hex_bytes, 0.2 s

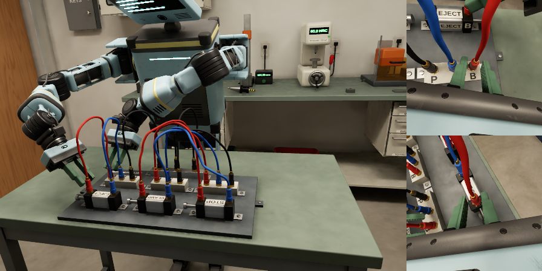R -360 381 744, 64 70 -33, -46 1 -89, 25. L -322 399 860, -34 71 -62, -88 -1 47, 25. Base. Camera 478, -2 34 94, 100 6 0

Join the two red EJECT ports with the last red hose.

7FF7F3711800800800C5A7F180B6F4800800800C59800800800
